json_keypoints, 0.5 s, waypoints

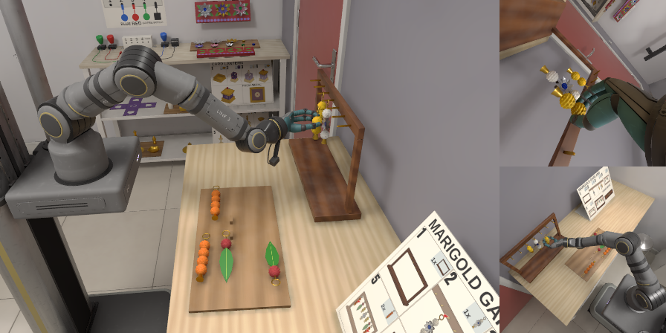R 700 51 230, 100 -3 -3, 3 100 9, 21, tips 12 22 104, 18 56 105, 4 55 105. Base. Camera 449 -884 703, 6 84 -55, 100 -8 -2
{"arm": {"points": [580.0, 54.7, 233.4, 699.2, 30.9, 228.2, 700.5, 71.4, 231.8], "thumb": [12.3, 22.3, 104.2], "index": [18.1, 55.8, 105.4], "middle": [3.8, 55.4, 104.8]}, "base": [0.0, 0.0, 0.000]}

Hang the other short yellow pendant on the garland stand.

{"arm": {"points": [583.6, 54.8, 232.4, 703.5, 41.1, 232.0, 703.6, 67.2, 233.5], "thumb": [13.8, 35.7, 100.6], "index": [17.4, 46.5, 103.0], "middle": [3.3, 50.9, 103.4]}, "base": [0.1, 0.3, 0.000]}
